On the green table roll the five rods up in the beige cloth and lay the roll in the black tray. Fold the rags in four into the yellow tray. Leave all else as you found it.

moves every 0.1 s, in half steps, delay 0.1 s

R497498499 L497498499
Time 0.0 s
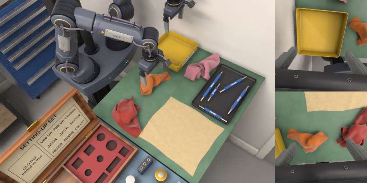C557 R490729419500600500438500422110e418642427 L519722492500600500438500422110e469640547

R505502497499500498500
R517506494498500497486
R535514488497500495500
R553522480494500494489
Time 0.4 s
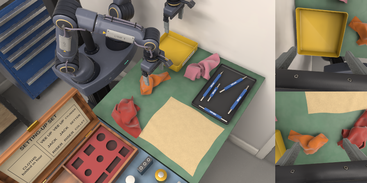C557 R493730418501600499438500422096e419642428 L519722492500600500438500422110e469640547

R569528475492500491500
R578530471491500489489
R580530470493500488500
R578532471493500488489
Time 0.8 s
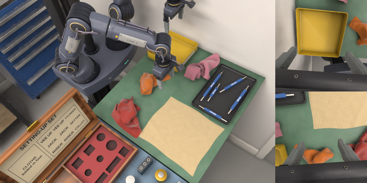C557 R508736412507600494438500422074e430648428 L519722492500600500438500422110e469640547

R581532472490500487500
R583532471490500487489
R581530472490500487500
R578530471493500488489
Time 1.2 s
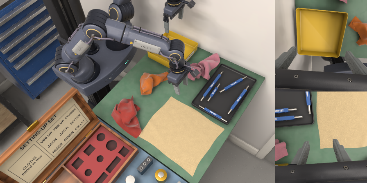C557 R527743406515598487438500422052e445659427 L519722492500600500438500422110e469640547

R578532471492500486500
R582532469490500487489
R581530472490500487500
R581530472491500489492
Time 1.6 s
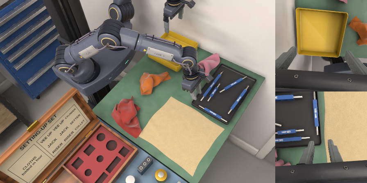C557 R543750400523596481438500422030e456672427 L519722492500600500438500422110e469640547

R575532473493500488500
R564536475494500490500
R547534481
R532538488497500495500
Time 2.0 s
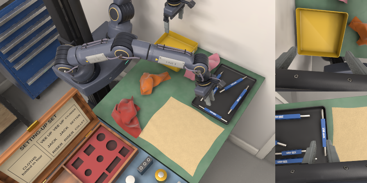C557 R556757395528593478438500422022e463685426 L519722492500600500438500422110e469640547

R523538491
R517538494
R511530496
R505522497
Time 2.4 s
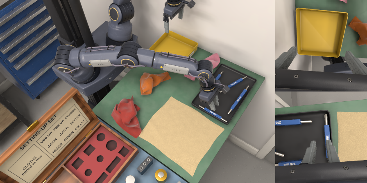C557 R561765394529593477438500422022e468700425 L519722492500600500438500422110e468640547

R501512497
hold
hold
hold
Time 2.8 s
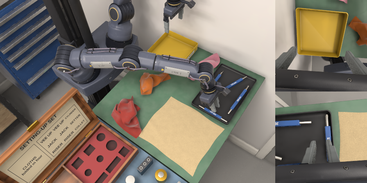C557 R562767393530593477438500422022e469703425 L519722492500600500438500422110e468640547

hold
hold
R496496500
hold
R496496500
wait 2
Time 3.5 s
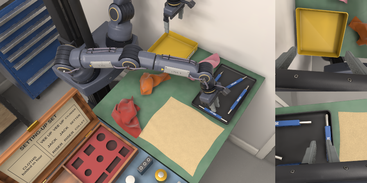C557 R562767393529593477438500422022e469702425 L519722492500600500438500422110e469640547

R496500500
R496502500
R497504499
R497508499
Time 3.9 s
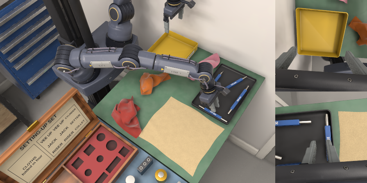C557 R562767393530593477438500422022e469702425 L519722492500600500438500422110e469640547

R497510499
R496510500
R496508500
hold
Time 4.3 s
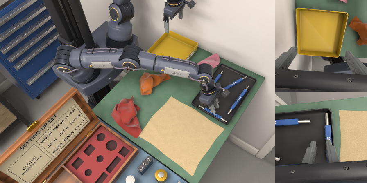C557 R562770393529593477438500422022e469703425 L519722492500600500438500422110e469640547

R497500499
R497500499
hold
hold
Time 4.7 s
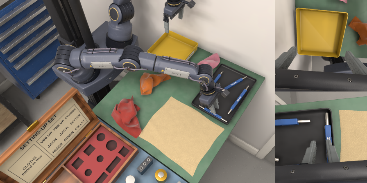C557 R562770393530593477438500422022e469703425 L519722492500600500438500422110e469640547

hold
R497500502
R501500506
R504500511
R507500512
R508502514
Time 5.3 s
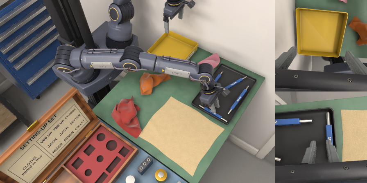C557 R563770395529593476438500422022e470706426 L519722492500600500438500422110e469640547

R507504512
R504504511
hold
hold
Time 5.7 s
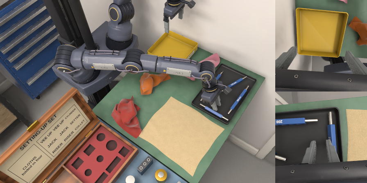C557 R565770397529593477438500422022e471711427 L520722492500600500438500422110e469640547

hold
hold
hold
R496494500
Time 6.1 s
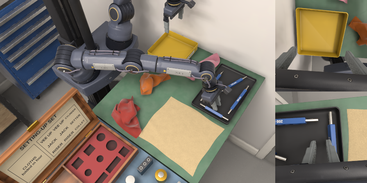C557 R565770397530593477438500422022e471711427 L519722492500600500438500422110e469640547

R496488500
R493482500
R492482498
R488488491
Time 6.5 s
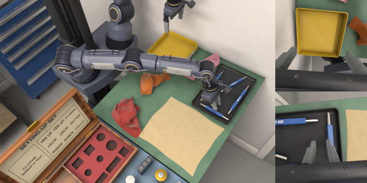C557 R564768397530593477438500422022e470709427 L519722492500600500438500422110e469640547

R484494482
R482496478
R484498482
R489498490
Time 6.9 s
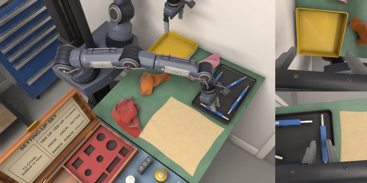C557 R562767394530593477438500422022e469703425 L519722492500600500438500422110e468640547

hold
hold
hold
R497502499
R497506499
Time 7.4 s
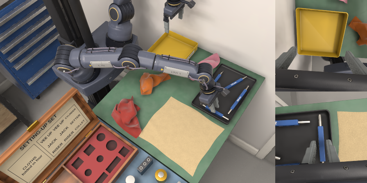C557 R561767393530593477438500422022e468701425 L519722492500600500438500422110e468640547

R497510499
R496512500
R496516500
R496516500
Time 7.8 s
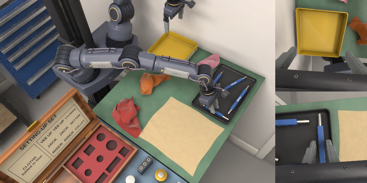C557 R561770393530593477438500422022e469702425 L519722492500600500438500422110e469640547

R497514499
R497508499
hold
hold
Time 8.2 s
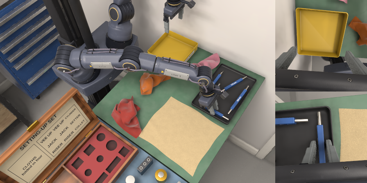C557 R561773393530593477438500422022e469704425 L519722492500600500438500422110e469640547

hold
R496498500500500500478
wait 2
R497498499
hold
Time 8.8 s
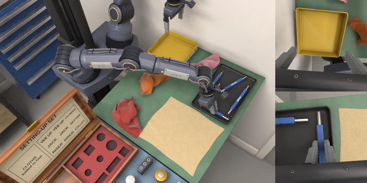C557 R561773393529593477438500422013e469703425 L519722492500600500438500422110e469640547

hold
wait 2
R496488500
R495476499
R493456500
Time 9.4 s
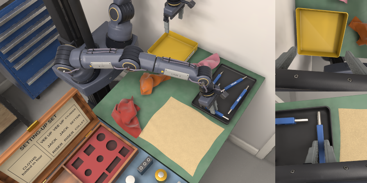C557 R561771392529593477438500422013e469702425 L519722492500600500438500422110e469640547

R490442499
R487434498500498500500
R480438494500494500500
R468446482500486500500
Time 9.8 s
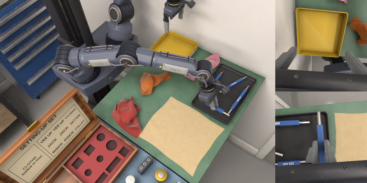C557 R560761392529593477438500421013e467696425 L519722492500600500438500422110e468640547

R455458471500480500500
R442472462500474500500 L497500499
R434480460500468500500 L500500496500496500500
R430482458500466500500 L506504487500490500500
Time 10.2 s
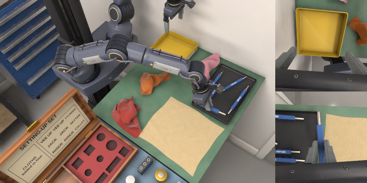C557 R549753385534593482454500411013e456678417 L520722492499600500439500421110e469640547

R432482457501466502500 L513508476501482502492
R435484458501466502500 L520514464499476503500
R434484456500466500500 L525518457499470503488
R433484459500466500500 L527518456499468503500
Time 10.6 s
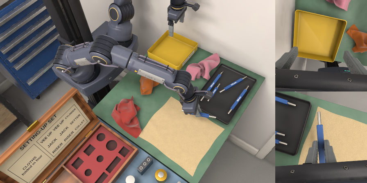C557 R537750378536593490474500403013e447670409 L523724486498600500449499414098e473640543

R430482458500466500500 L528518453499466503495
R433482459501466502500 L529518452498466504500
R435482458500466500500 L529518452498466504495
R434482456500464500500 L530518454499466503500
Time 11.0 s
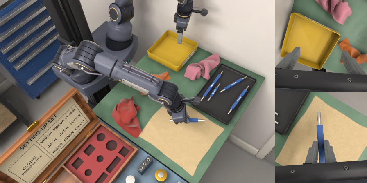C557 R522746368537593500501500400013e432665396 L530729475495600498474497403088e484642531

R432484457502466499500 L529518455499466503496
R433484459502466499500 L529518455499466503500
R432482457500466500500 L530520454499466503495
R435482458500466500500 L528518453499466503500
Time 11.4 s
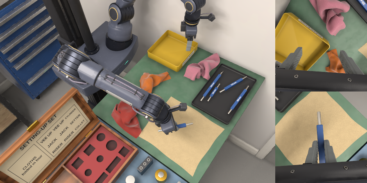C557 R510744360537592509522500403013e423665390 L536732467493600497496497400079e490644524

R436484459500466500500 L528518453498466504496
R433484459500466500500 L530518454498466504500
R433482459500466500500 L530520454499466505495
R436482459500466500500 L529518455499468503500
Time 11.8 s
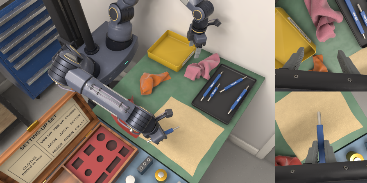C557 R497741351534593517545500411013e415666384 L542736457491599495520497402070e497649515

R433484459501466502500 L529520455499466503495
R436486459501466502500 L529518455499468503500
R435484458500466500500 L530518454498466504496
R440484462500468500500 L530518454498466504500
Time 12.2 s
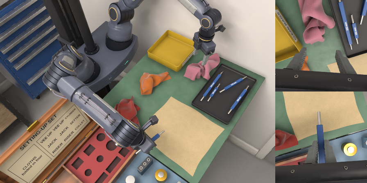C557 R484738342528593525565501424013e410670380 L548740447490599493542498409061e502654505

R445486468498472501500 L530518456499466503495
R463490481500480500500 L530518456499466503500
R477494488500488500500 L530518456499468503500
L530522456498468504500
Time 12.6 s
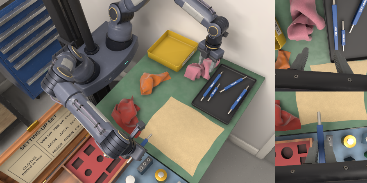C557 R474735336524593530578500437013e407673377 L555744437489599490563499423056e506661496

L528524457498470504494
R499498503 L522530463499476503500
L516536469500484500500
L512544477500490500500
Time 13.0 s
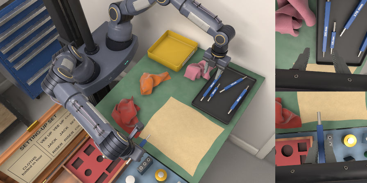C557 R474735336523593530578500438013e407673376 L560750429489599488577501436050e510670488

L509548480
L507550484
L503546486
L504534491
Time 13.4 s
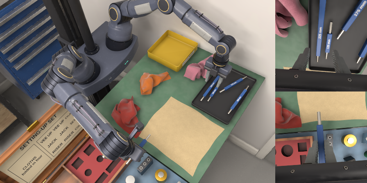C557 R474735336523593530578500438013e407673376 L562760424489599487579501438050e513678483

L503522493
L501510497
hold
hold
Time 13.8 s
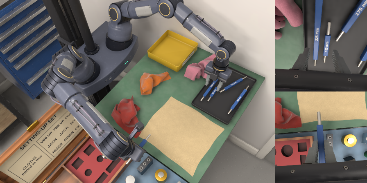C557 R474735336523593530578500438013e407673377 L562764422489599487579501438050e514682481

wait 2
L499498505
R500498504
L499498505
L498498504
hold
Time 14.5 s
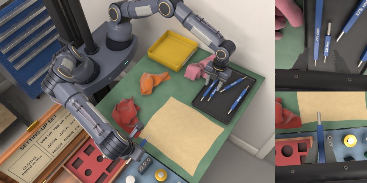C557 R474736336523593530578500438013e407673377 L562764423489599487579501438050e514682481

hold
L499502503
L499508503
L499514503
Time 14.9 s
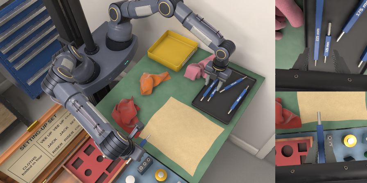C557 R474735336523593530578500438013e407673377 L562765423489599487579500438050e514681482

L498518501
L498522501
L498522501
L501522502
